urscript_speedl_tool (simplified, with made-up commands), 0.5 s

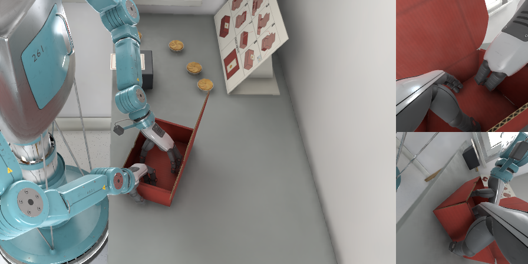R -24 1154 656, 39 91 -12, 29 0 96, 41, tips 16 18 125, 21 75 125, 4 75 125. L 6 1157 755, -3 96 -26, -96 4 28, 83, tips 15 3 125, 21 -96 125, 4 -93 125. Base. Camera 1956, 9 79 61, 99 -11 0

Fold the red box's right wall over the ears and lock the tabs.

right: speedl(in_tool([-0.001, 0.002, -0.004, -0.01, -0.01, -0.02]), a=5)
right: rq_move(168)
right: set_thumb([-0.001, 0.018, 0.001])
right: set_index([-0.001, 0.004, 0.000])
right: set_middle([0.000, -0.005, 0.001])
left: speedl(in_tool([0.000, 0.000, 0.001, 0.00, 0.00, 0.00]), a=5)
left: rq_move(20)
left: set_thumb([0.001, -0.002, 0.000])
left: set_index([0.000, 0.000, 0.000])
left: set_middle([0.000, -0.004, -0.002])
set_base([0.000, 0.000, 0.000])
